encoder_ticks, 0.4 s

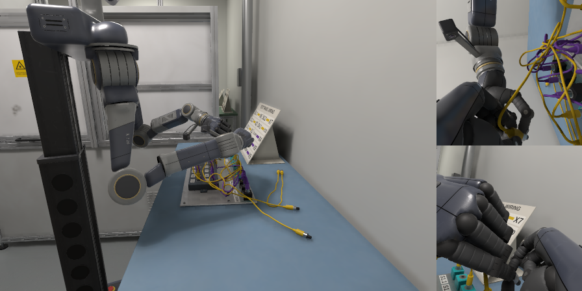R joints 78 19 -80 97 86 -49 -41, 497 -86 149, 24 70 -67, 74 31 60, 1, tips 17 34 106, 19 57 108, 6 45 63, -10 43 56, -22 41 51. L joints 31 21 -65 103 52 -45 -91, 476 -87 170, 77 -36 -53, 32 93 -18, 1, tips 15 -35 124, 16 -59 125, 7 -44 64, -10 -41 57, -21 -40 52. Torso joints 670. Base. Camera 100 -929 405, 34 90 -26, 93 -36 -1
2940,2261,1138,3150,3032,1487,1581,1,17,34,106,19,57,108,6,45,63,-10,43,56,-22,41,51,2398,2291,1304,3222,2639,1531,1008,1,15,-35,124,16,-59,125,7,-44,64,-10,-41,57,-21,-40,52,670,0,0,2048

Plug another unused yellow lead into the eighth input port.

2940,2261,1137,3150,3030,1488,1582,3,17,32,106,18,58,108,6,45,63,-11,43,56,-21,41,51,2398,2291,1304,3222,2638,1531,1008,0,19,-50,119,18,-48,121,7,-45,62,-11,-42,56,-21,-40,51,670,0,0,2048
